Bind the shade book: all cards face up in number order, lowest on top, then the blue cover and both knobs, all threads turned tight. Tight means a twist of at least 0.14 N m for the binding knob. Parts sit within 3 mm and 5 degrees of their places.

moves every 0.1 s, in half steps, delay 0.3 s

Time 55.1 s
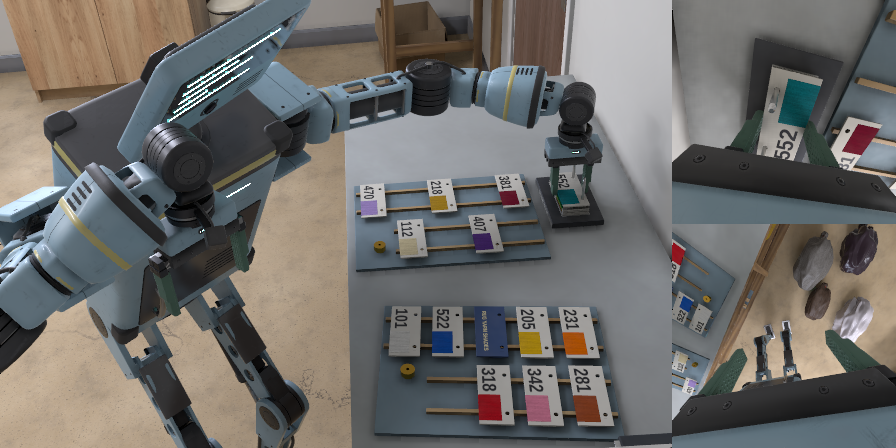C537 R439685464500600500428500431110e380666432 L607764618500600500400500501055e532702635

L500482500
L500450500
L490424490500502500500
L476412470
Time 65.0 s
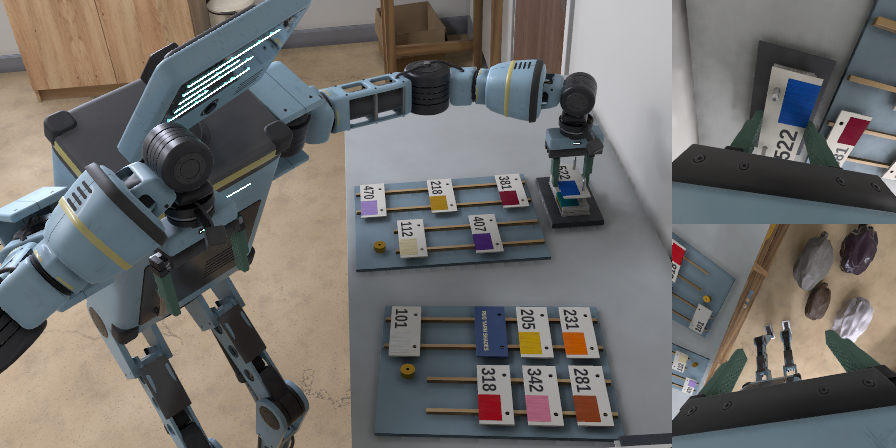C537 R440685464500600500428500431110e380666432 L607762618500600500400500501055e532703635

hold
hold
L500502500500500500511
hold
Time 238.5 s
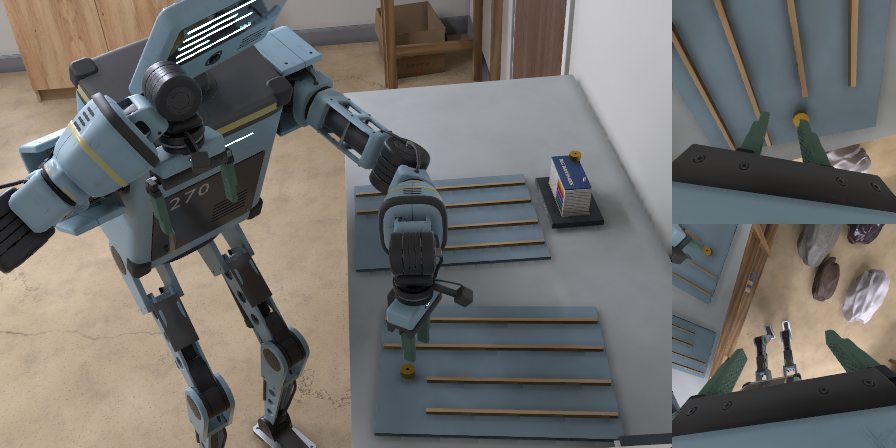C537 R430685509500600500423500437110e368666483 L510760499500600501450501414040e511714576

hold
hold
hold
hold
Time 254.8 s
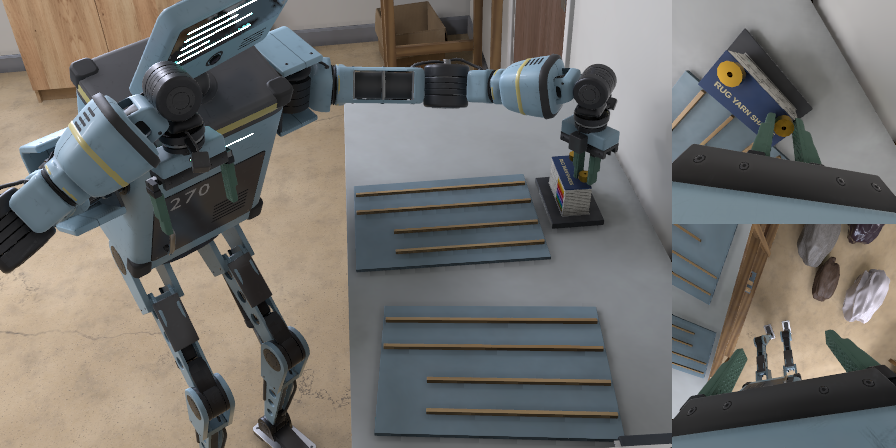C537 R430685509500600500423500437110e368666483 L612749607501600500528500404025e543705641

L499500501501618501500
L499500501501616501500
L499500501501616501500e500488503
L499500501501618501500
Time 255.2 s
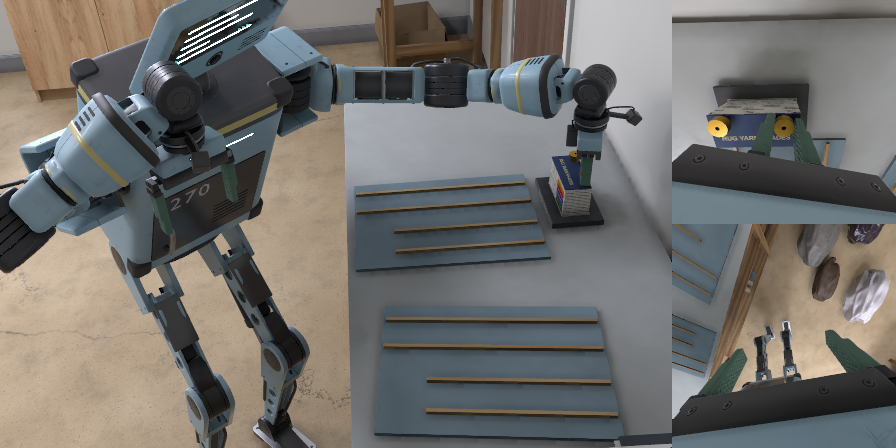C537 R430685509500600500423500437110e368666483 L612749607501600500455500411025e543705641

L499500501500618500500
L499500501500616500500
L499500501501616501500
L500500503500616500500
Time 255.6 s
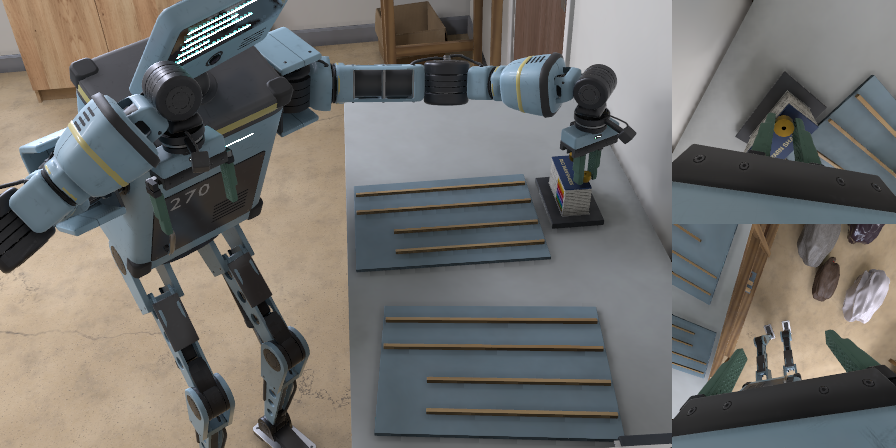C537 R430685509500600500423500437110e368666483 L612749607500600500401500489025e543703642

L500500503500618500500
L500500503500618500500
L501500501500618500500
L501500501501616499500
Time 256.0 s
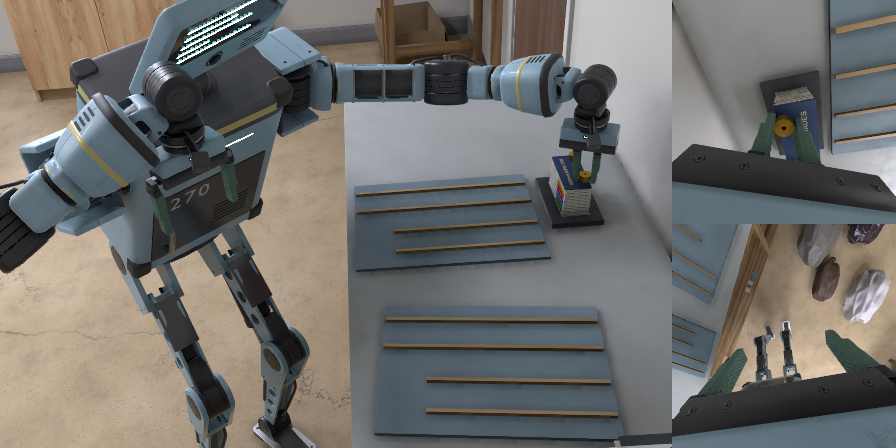C537 R430685509500600500423500437110e368666483 L611750607500600500420500560025e543703642

L501500501501590499500
L501500501500544500500
hold
hold
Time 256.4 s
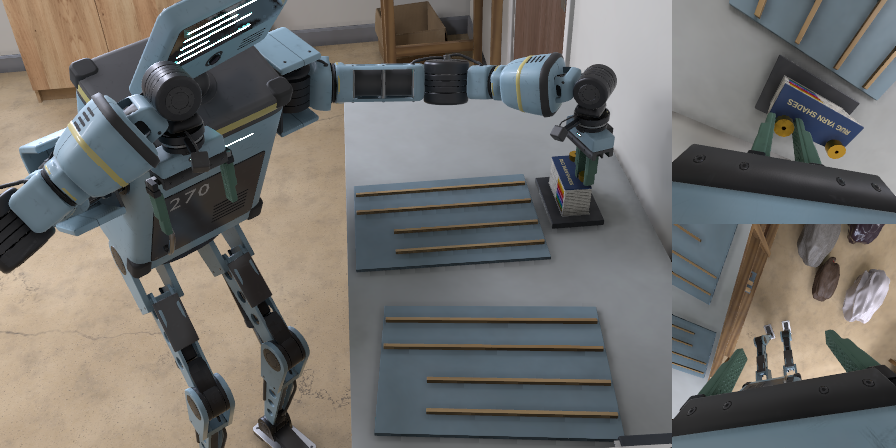C537 R430685509500600500423500437110e368666483 L611750607500600500493500600025e543703642

L501500501500500500510
L501500501500500500507
hold
hold
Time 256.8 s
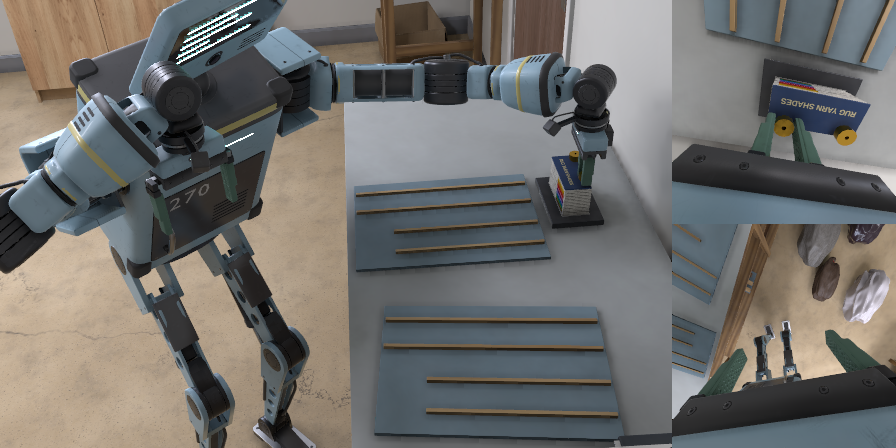C537 R430685509500600500423500437110e368666483 L611750607500600500504500600025e543703642

L499498499500492500500
L499498499500452500500e500494503
L500500500500408500500
L500500500500386500500
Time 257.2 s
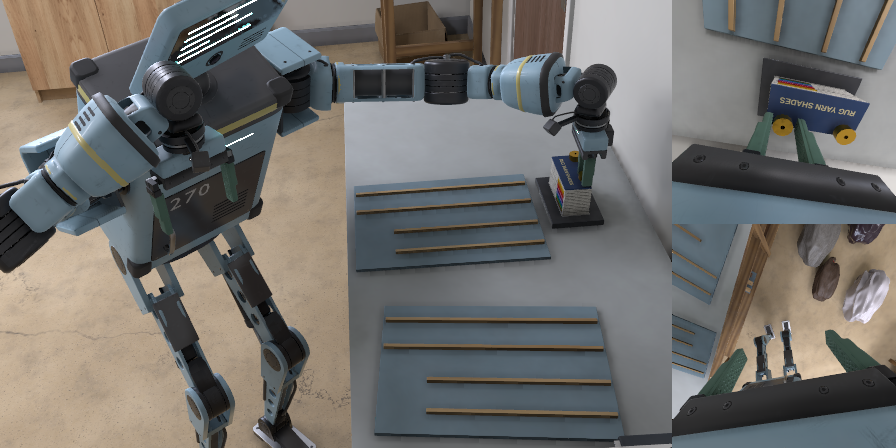C537 R430685509500600500423500437110e368666483 L612749607500600500502500600032e543703642

L500502500500384500500
L501500499500382500500
L500500500500384500500
L499502499500384500500
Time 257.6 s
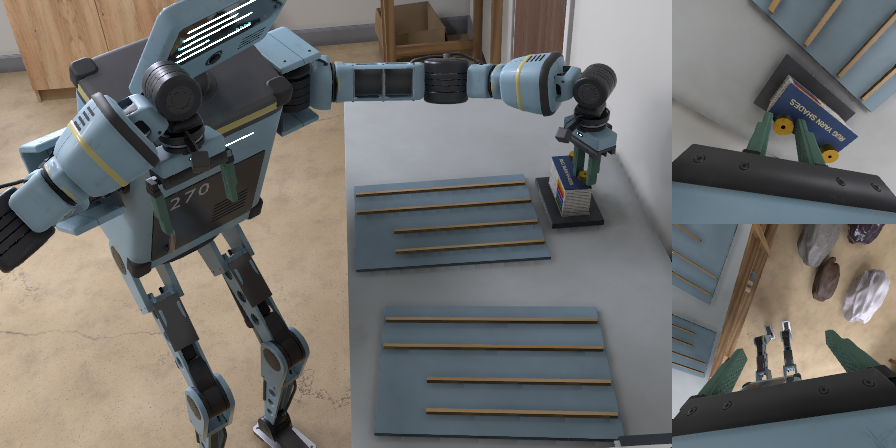C537 R430685509500600500423500437110e368666483 L612749607500600500432500573032e543703642

L500500500500382500500e501498501
L500500500500384500500
L499500501500382500500
L499500499500384500500
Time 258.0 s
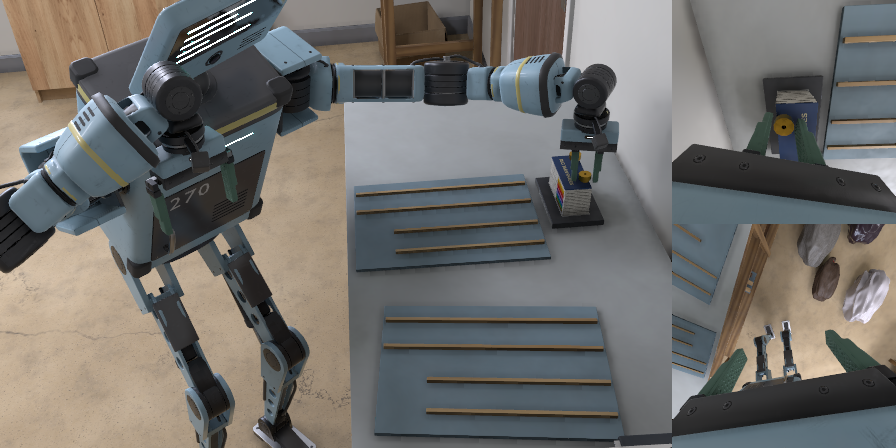C537 R430685509500600500423500437110e368666483 L612750607500600500400500506032e543704642

L500500500500384500500
L500500500500382500500
L500500500500382500500
L500502500500384500500e501500496
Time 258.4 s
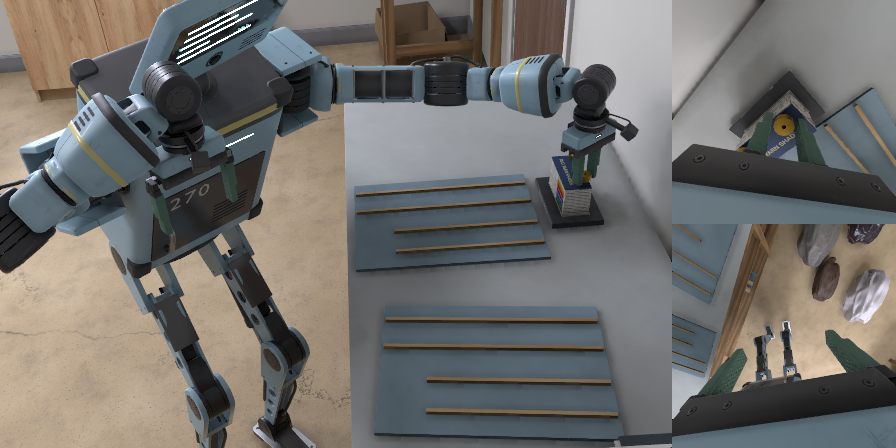C537 R430685509500600500423500437110e368666483 L611749607500600500431500428032e543705642

L500500500500384500500
L500500500500384500500
L500500500500382500500
L500500500500382500500
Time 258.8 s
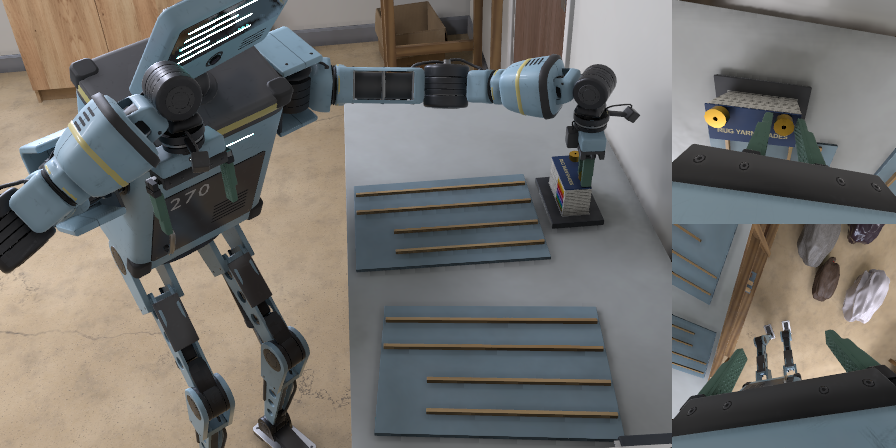C537 R430685509500600500423500437110e368666483 L612750607500600500511500401032e543705641

L500500500499384499500e501502504
L500500500500384500500
L500500500500382500500
L499502499500384500500
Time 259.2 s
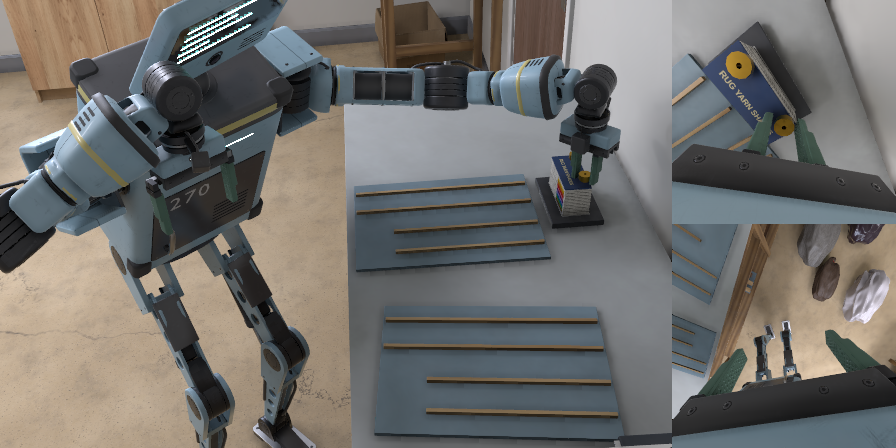C537 R430685509500600500423500437110e368666483 L612750607500600500589500454032e543706640

L500500500501392499500
L500498500501432499500
L500500500500474500500
hold
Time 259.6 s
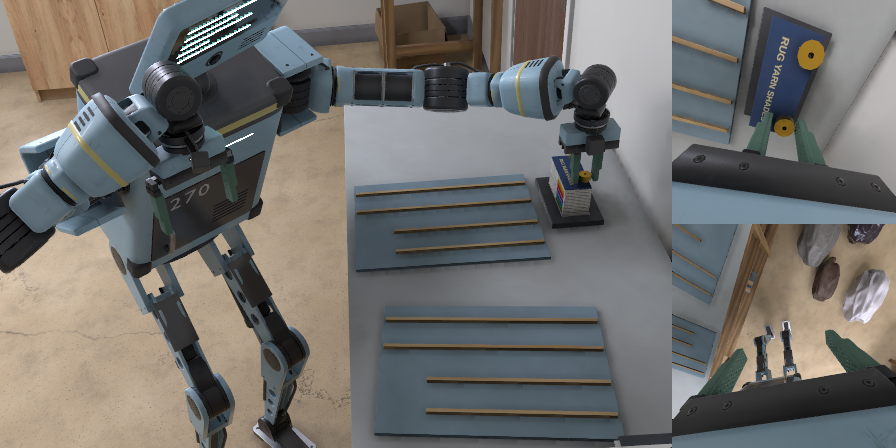C537 R430685509500600500423500437110e368666483 L612749607500600500593500536032e543707640

hold
L500500500500502500488
hold
hold
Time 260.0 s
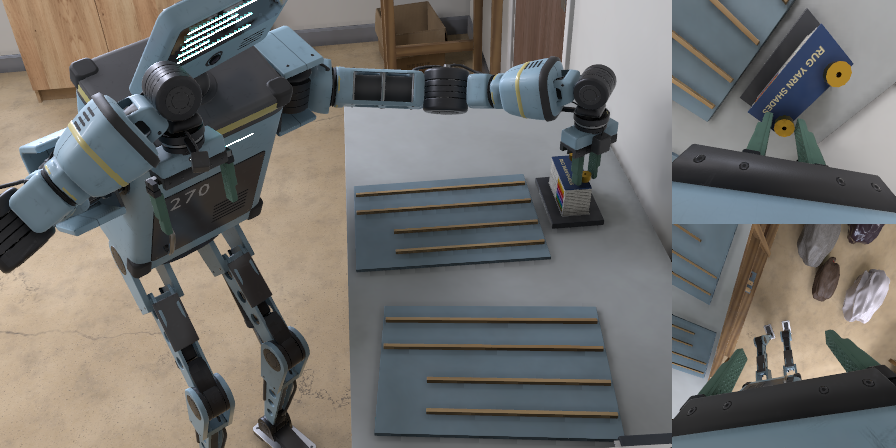C537 R430685509500600500423500437110e368666483 L612750607500600500588500547032e543707639

hold
L500500500500508500500
L500500500500548500500
L500500500500592500500e501492507
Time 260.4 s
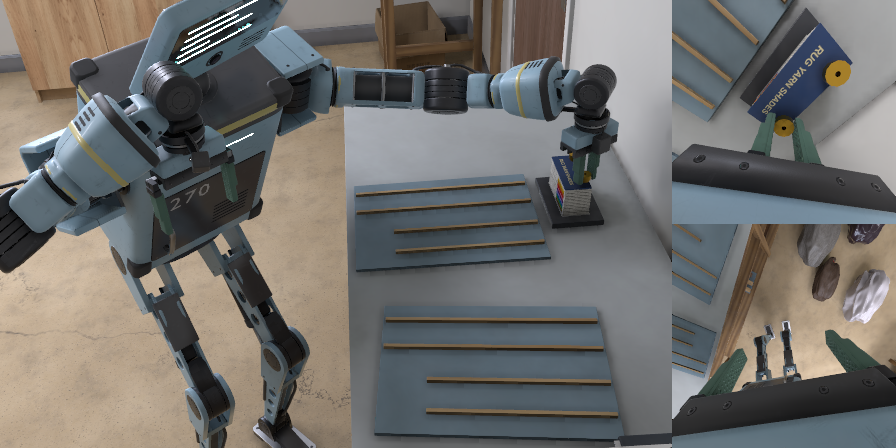C537 R430685509500600500423500437110e368666483 L612750607500600500588500547025e543707639

L500500500500612500500
L500500500500616500500
L500500500500616500500
L500500500500618500500
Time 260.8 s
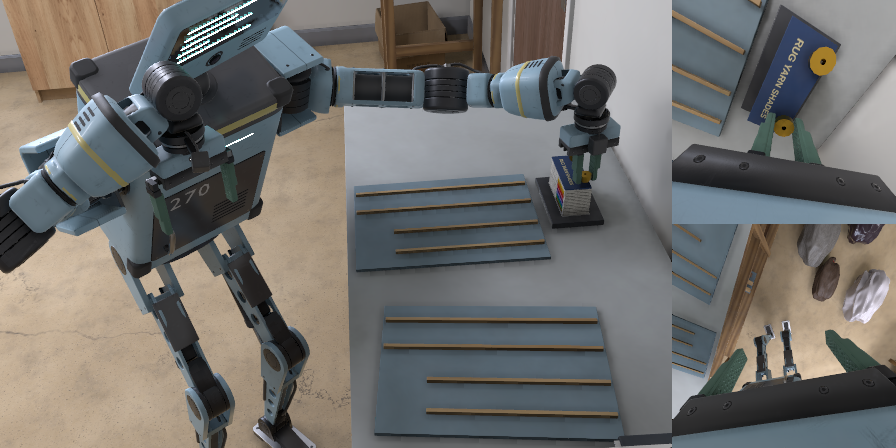C537 R430685509500600500423500437110e368666483 L612750607500600500600500503025e543706640

L500500500500618500500
L500500500500618500500
L499500501500616500500e503492506
L499500501501616501500
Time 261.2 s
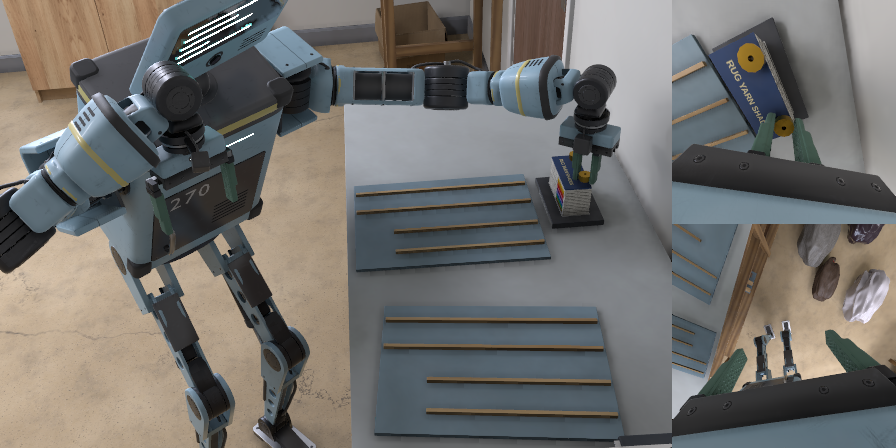C537 R430685509500600500423500437110e368666483 L612750607500600500566500425025e543706641

L499500501501616501500
L499500501500616500500
L499500501500616500500
L499500501501616501500
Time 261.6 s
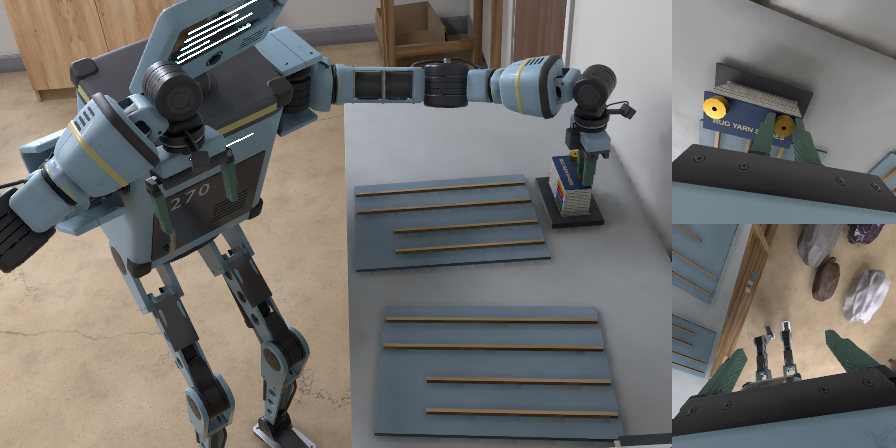C537 R430685509500600500423500437110e368666483 L612750607500600500485500401025e543705641

L499500501501618501500
L499498501500616500500e503488506
L499498501500616500500
L499498501500616500500
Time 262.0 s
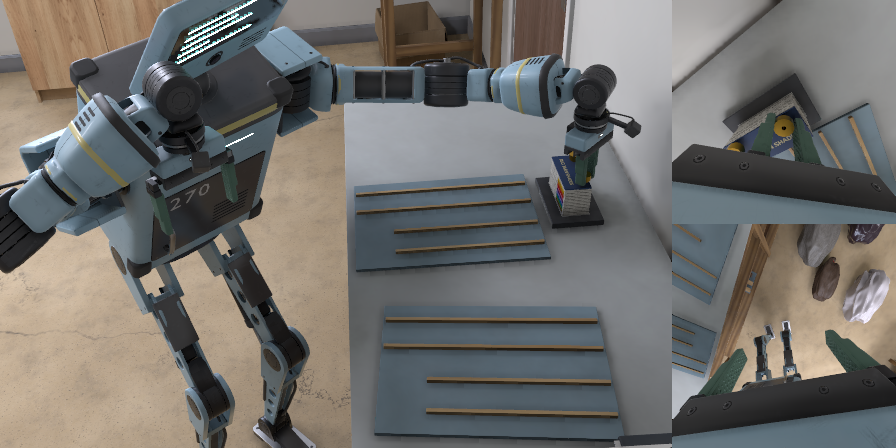C537 R430685509500600500423500437110e368666483 L612750607500600500410500457025e543704641

L499498501500616500500
L499498501501616499500
L500498503500616500500
L501498501500618500500
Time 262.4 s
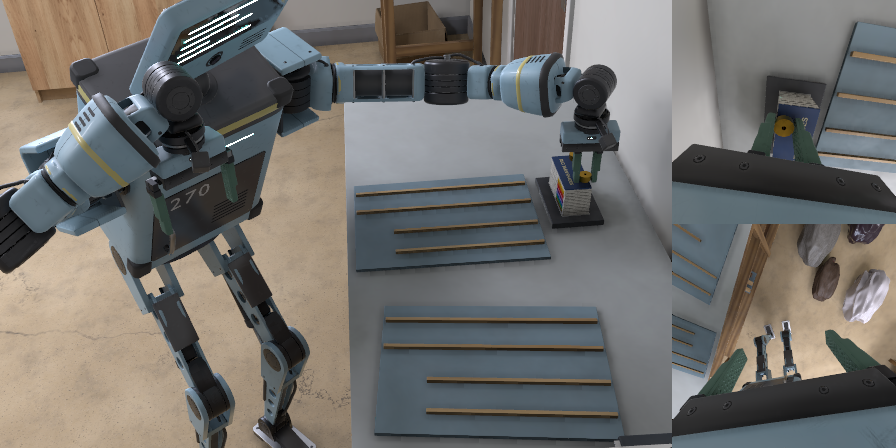C537 R430685509500600500423500437110e368666483 L612750607500600500409500542025e543703642

L501498501500616500500
L500498500500610500500
L500498500501568499500
L500498500501526499500
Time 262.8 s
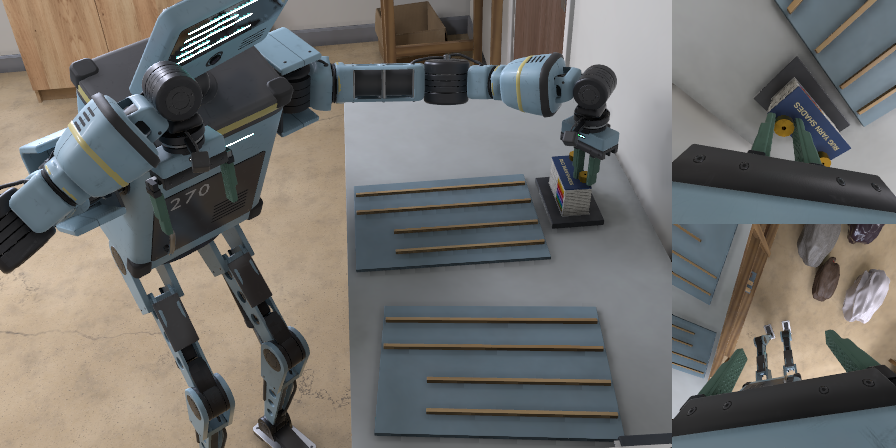C537 R430685509500600500423500437110e368666483 L611750607500600500463500593025e543703642

hold
L501498501500500500500
hold
hold
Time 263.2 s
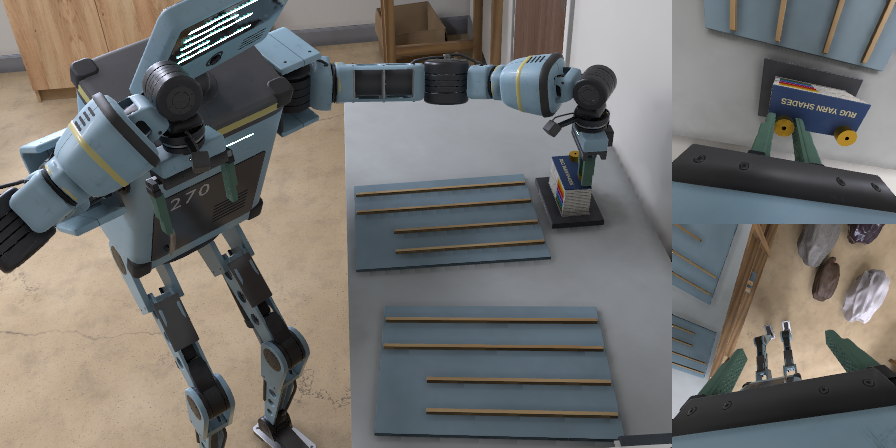C537 R430685509500600500423500437110e368666483 L611750607500600500504500600025e543703642

L500498500500500500510
L500498500500500500507
hold
hold
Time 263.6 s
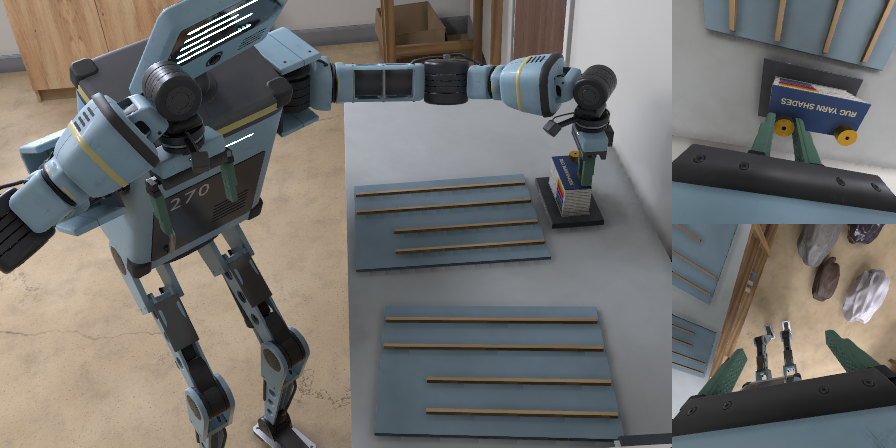C537 R430685509500600500423500437110e368666483 L612750607500600500504500600027e543703642

L500502500500492500500
L500502500500452500500
L500500500500410500500e500496503
L500500500500390500500
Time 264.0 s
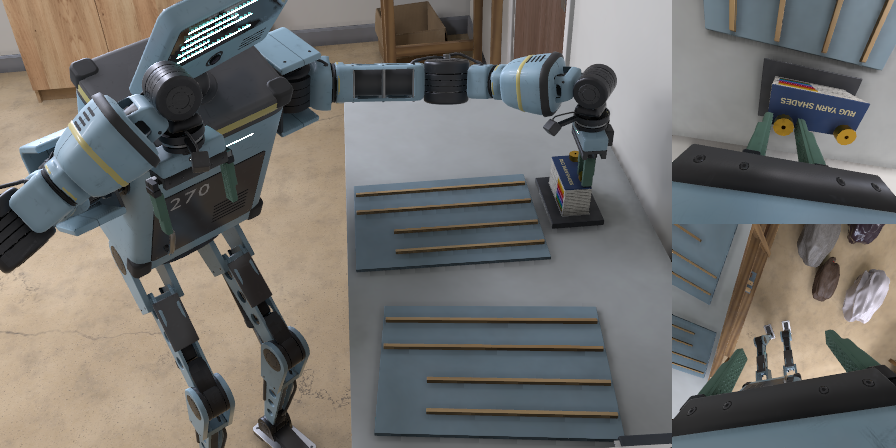C537 R430685509500600500423500437110e368666483 L612750607500600500502500600032e543703642

L500500500500386500500
L500500500500386500500
L500500500500386500500
L500500500500386500500
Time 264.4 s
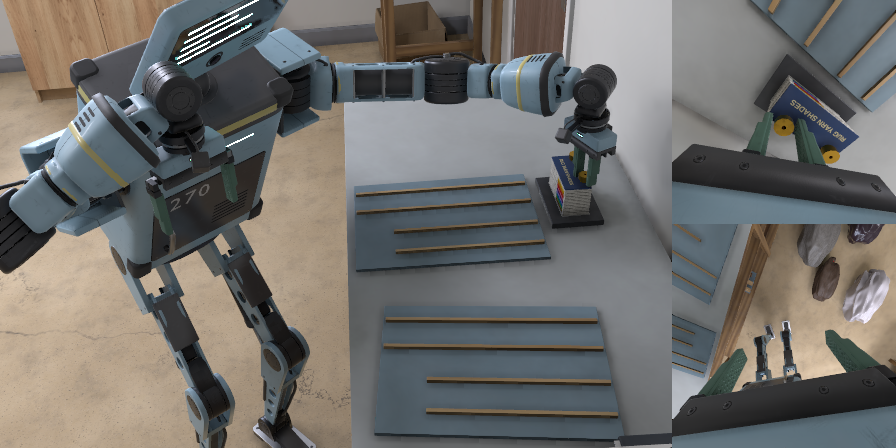C537 R430685509500600500423500437110e368666483 L612750607500600500441500581032e543703642

L500500500500386500500
L500500500500386500500
L500500500500386500500e500498500
L499500499500386500500
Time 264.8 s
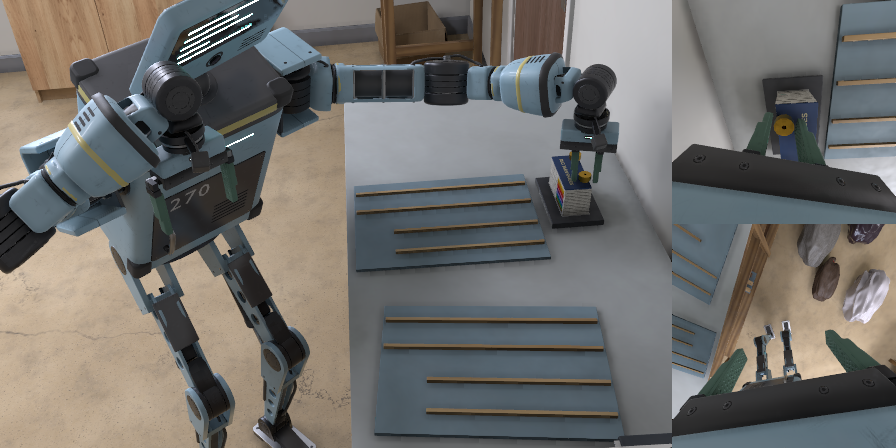C537 R430685509500600500423500437110e369666483 L612750607500600500400500509032e543704642

L500500500500384500500
L500502500500386500500
L500500500500386500500
L500500500500386500500
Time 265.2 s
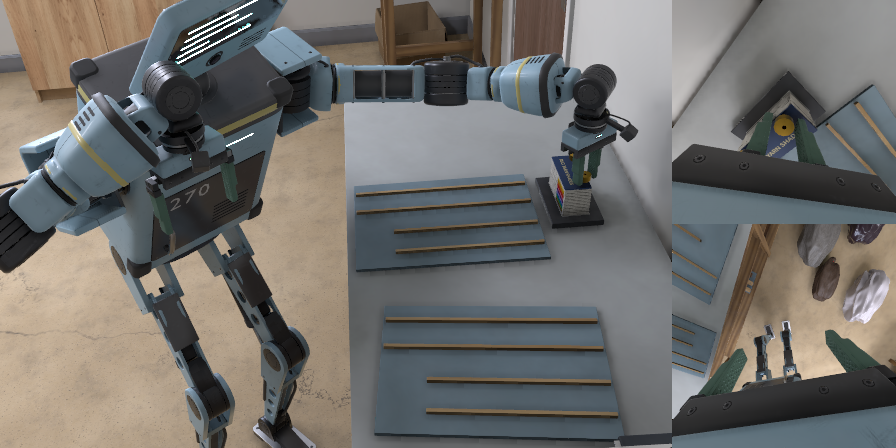C537 R430685509500600500423500437110e368666483 L612750607500600500436500423032e543704642

L499500501500384500500e501498501
L499500501500384500500
L500500500500386500500
L500502500500386500500
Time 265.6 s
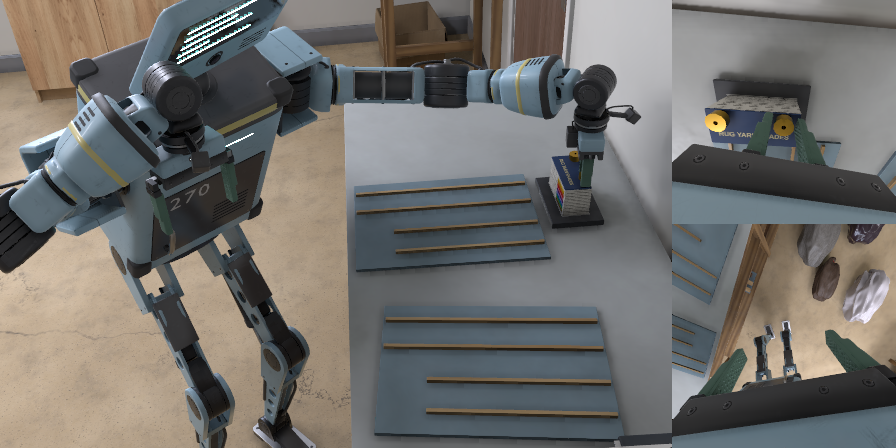C537 R430685509500600500423500437110e368666483 L612750607500600500505500400032e543705641

L500500500500386500500
L500500500499384499500
L500500500499394499500
L500500500500434500500
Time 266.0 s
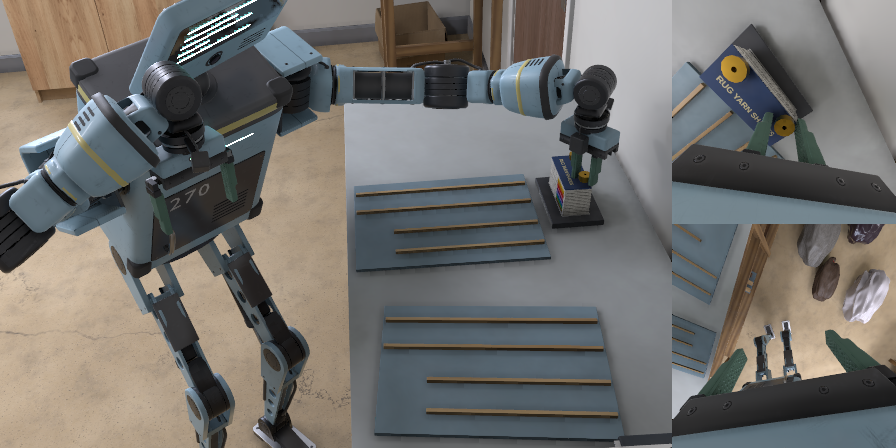C537 R430685509500600500423500437110e368666483 L612750608500600500579500439032e543706640

L500500497500476500500
hold
hold
L500500503500500500488
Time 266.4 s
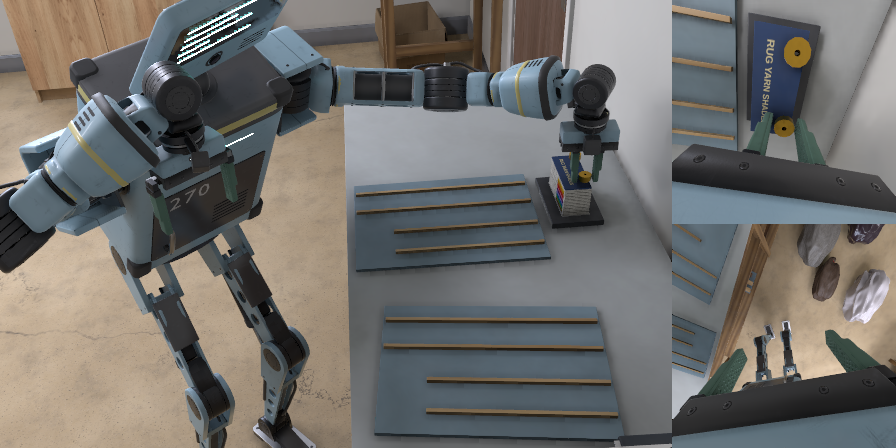C537 R430685509500600500423500437110e368666483 L612750607500600500600500496032e543707640

hold
L500500500
hold
L499500499501508501500
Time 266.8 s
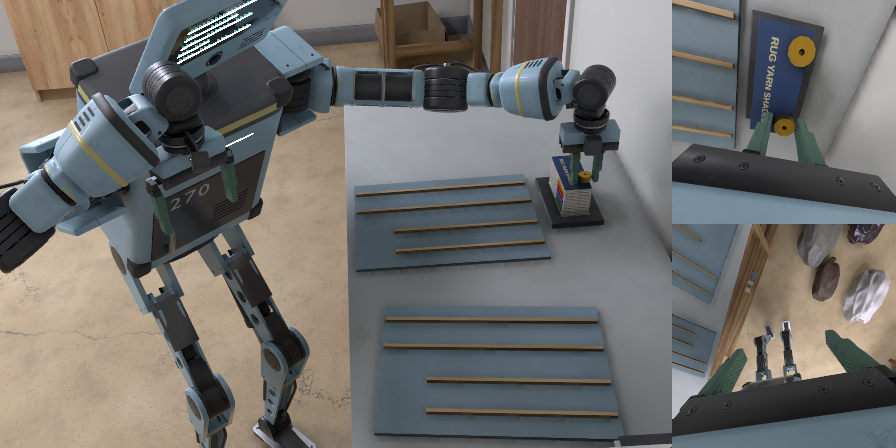C537 R430685509500600500423500437110e368666483 L612750607500600500600500497026e543707640

L499500499501548501500
L499500499500592500500e501492507
L499500499500610500500
L499500499500616500500
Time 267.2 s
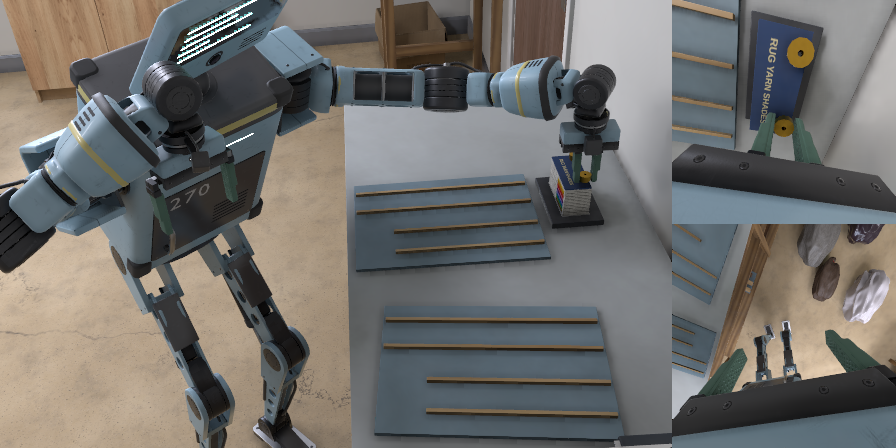C537 R430685509500600500423500437110e368666483 L612750608500600500599500490025e543707640

L499500499499616501500
L497500500501616501500
L497500500500616500500
L497500500500616503500
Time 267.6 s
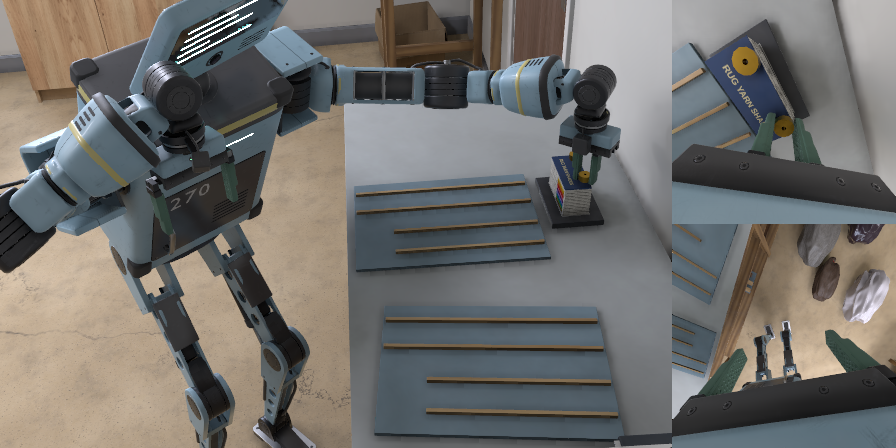C537 R430685509500600500423500437110e368666483 L612750607500600500553500415025e543705641

L497500500501616501500
L497500500500616500500e503494506
L499500501501614501500
L499500501501614501500
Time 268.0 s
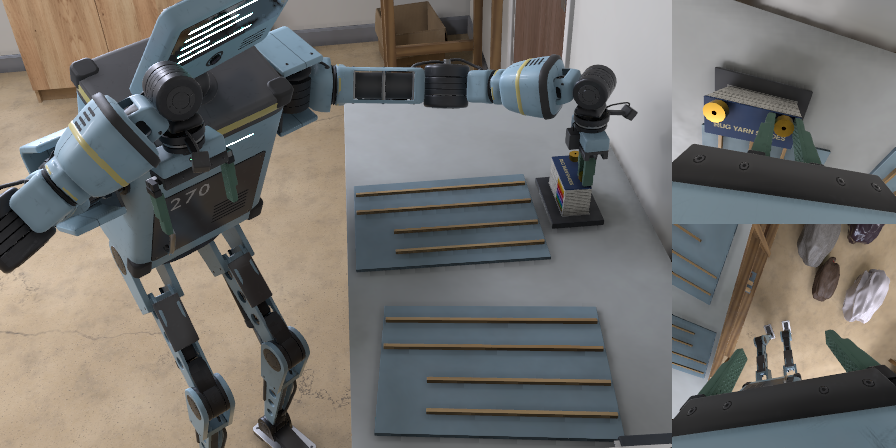C537 R430685509500600500423500437110e368666483 L612750607500600500480500402025e543705641

L499500501500616500500
L499500501500616500500
L499500501501616501500
L499500501501614501500
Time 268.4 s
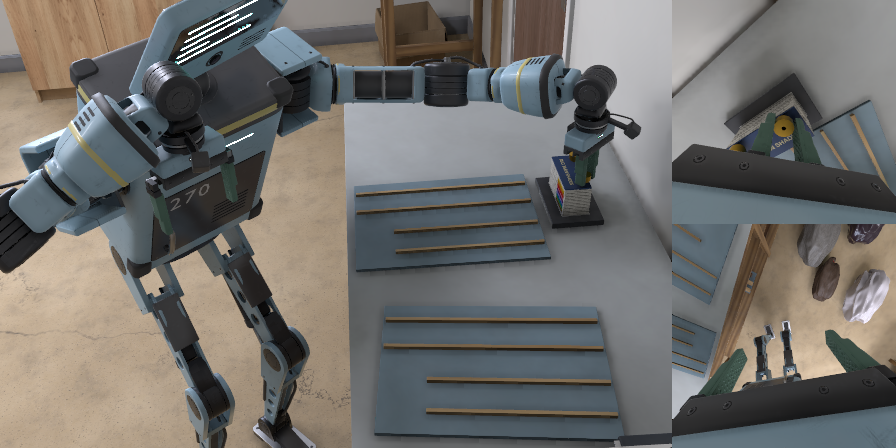C537 R430685509500600500423500437110e368666483 L612750607500600500413500451025e543704642

L500500503500612500500e503492503
L500500503500614500500
L500500503500614500500
L501498501500616500500
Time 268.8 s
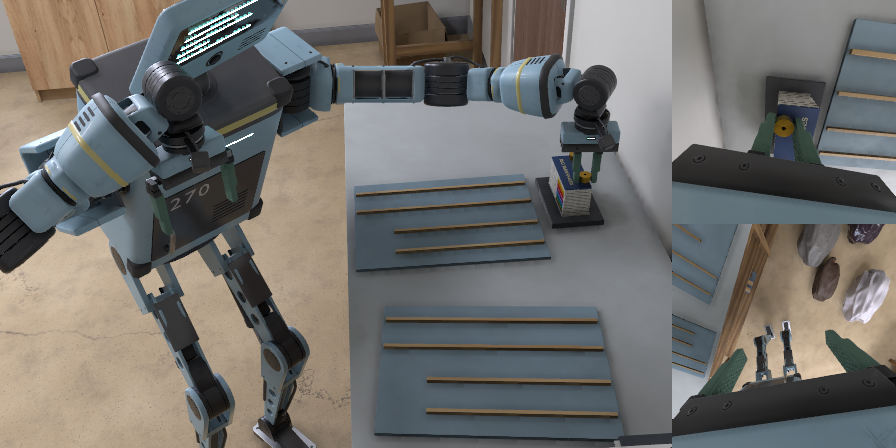C537 R430685509500600500423500437110e368666483 L612750607500600500410500544025e543704642

L501498501500614500500
L501498501500606500500
L501498501500568500500
L501498501500526500500
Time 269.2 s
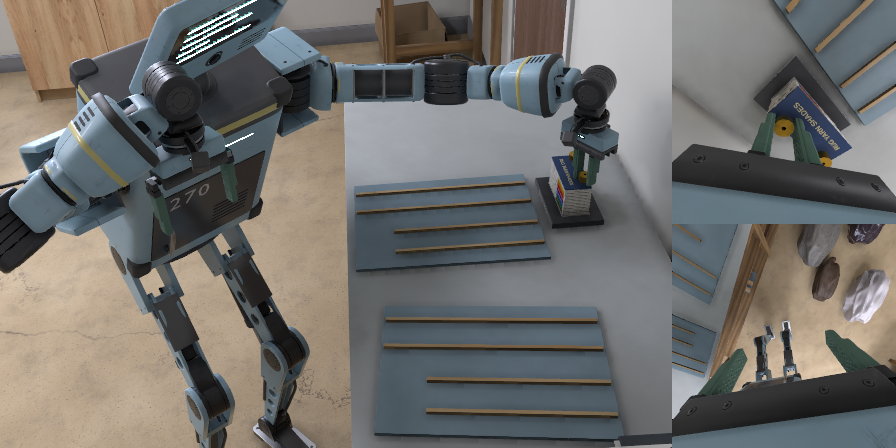C537 R430685509500600500423500437110e368666483 L611750607500600500464500593025e543703642

hold
hold
L501498501500498500510
L501498501500498500507
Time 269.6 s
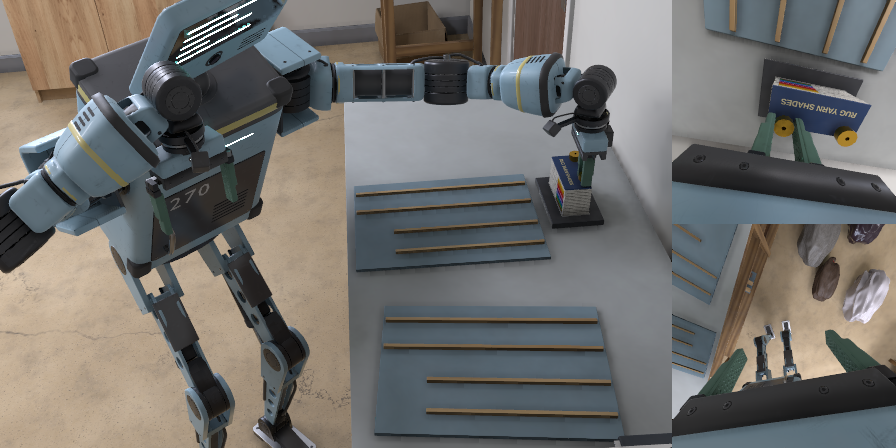C537 R430685509500600500423500437110e368666483 L611750607500600500504500600025e543703642

hold
hold
L499500499500492500500
L499500499500454500500
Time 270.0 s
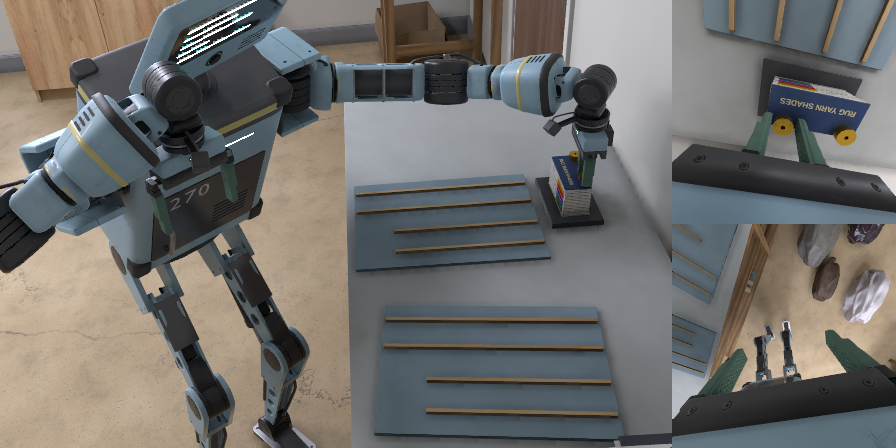C537 R430685509500600500423500437110e368666483 L612750608500600500504500600032e543703642

L500502500500410500500e501496501
L500502500500390500500
L501500501500384500500
L500500500500384500500
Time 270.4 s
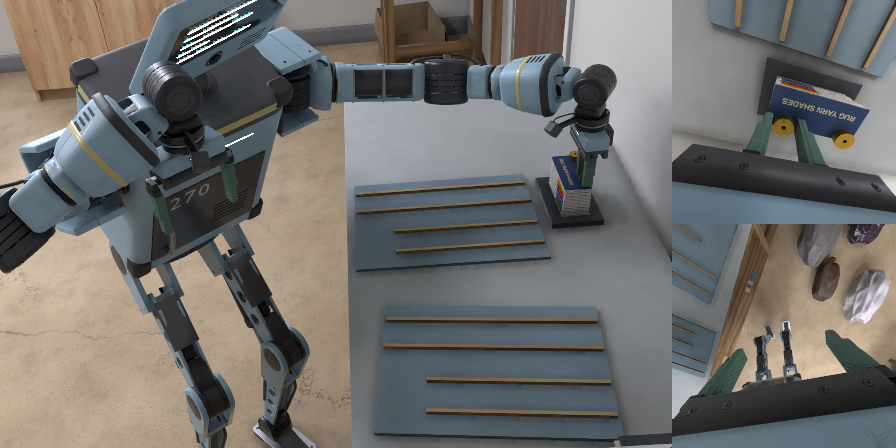C537 R430685509500600500423500437110e368666483 L611750607500600500480500598032e543703642

L500500500500384500500
L500500500500386500500
L500500500500386500500
L499500499500386500500
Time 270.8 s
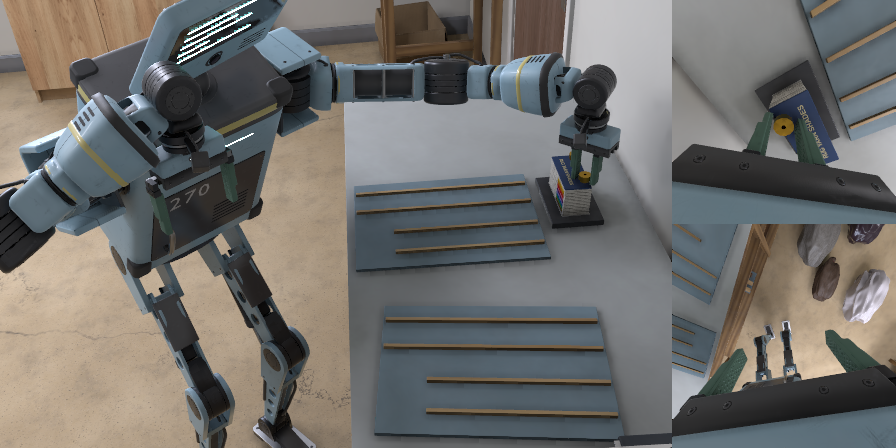C537 R430685509500600500423500437110e368666483 L612750607500600500408500540032e543704642

L499500499500386500500e501498499
L500500500500386500500
L501500501500384500500
L500502500500386500500
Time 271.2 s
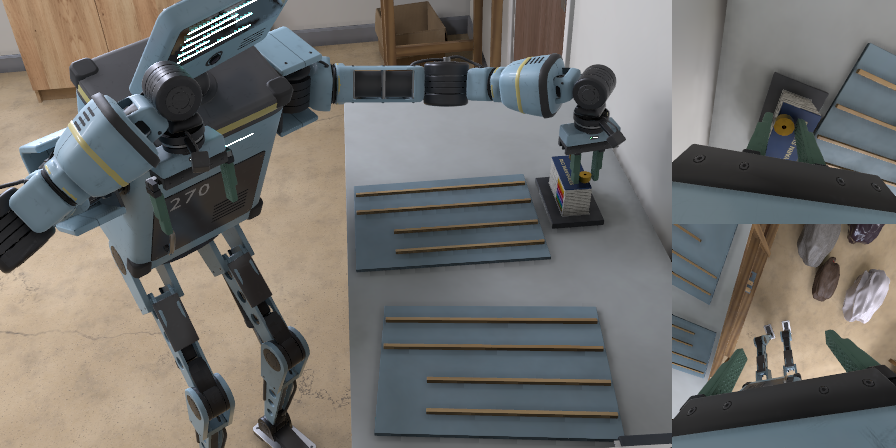C537 R430685509500600500423500437110e368666483 L611750607500600500406500467032e543704642

L500500500500384500500
L500500500500384500500
L500500500500386500500e501498499
L500500500500386500500
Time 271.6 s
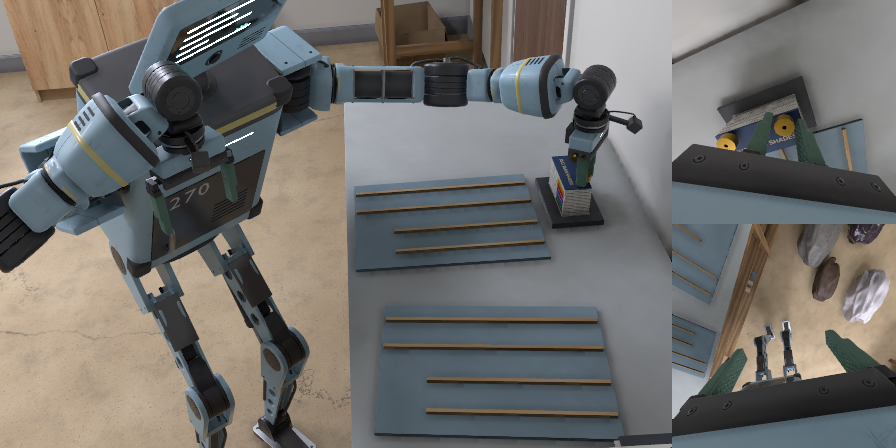C537 R430685509500600500423500437110e368666483 L612750607500600500474500404032e543705641

L500498500500386500500
L500500500500386500500
L500502500500386500500
L500500500499386499500
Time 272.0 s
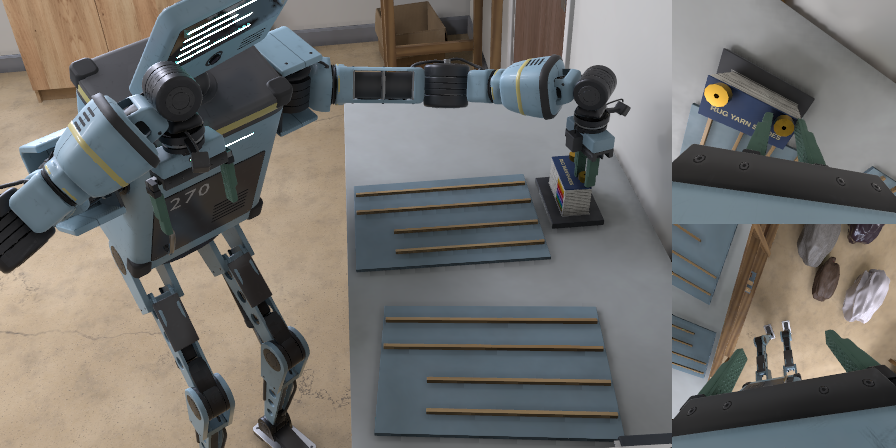C537 R430685509500600500423500437110e368666483 L612750607500600500547500412032e543705640

L500500500500394500500
L500500500500432500500
L499500499
hold
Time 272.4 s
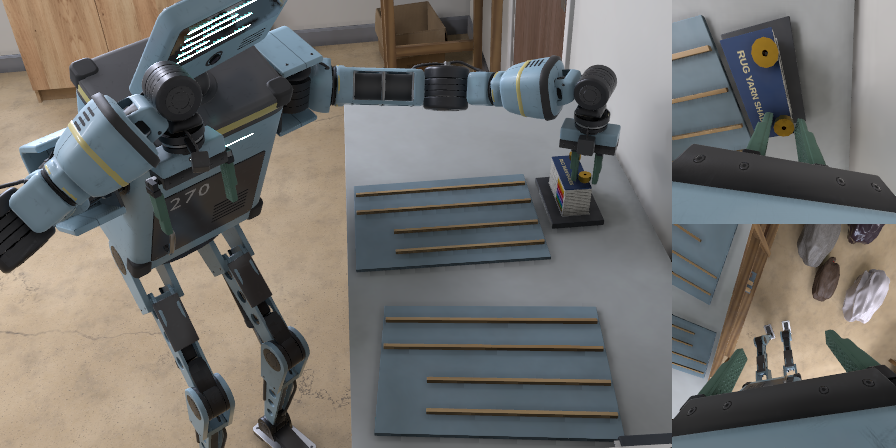C537 R430685509500600500423500437110e368666483 L612750607500600500597500476032e543707640

L500500500500500500500
hold
L500500500500500500486
hold
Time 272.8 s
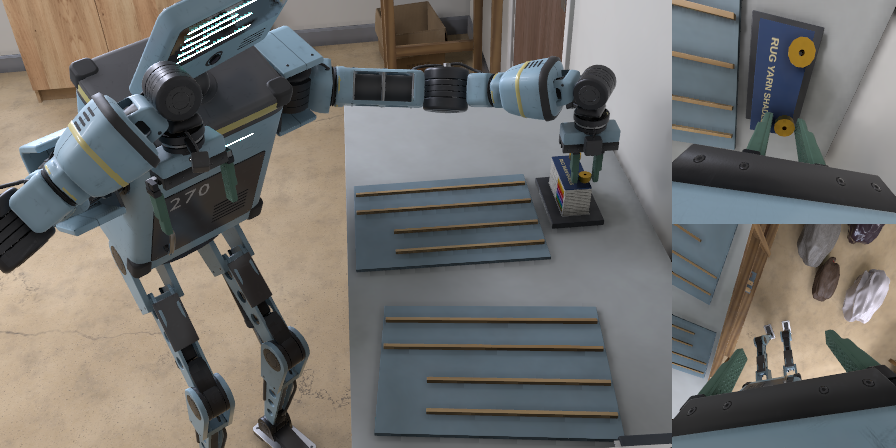C537 R430685509500600500423500437110e368666483 L612750607500600500600500496032e543707640

hold
hold
L500500500500508500500
L500500500500546500504e501492504
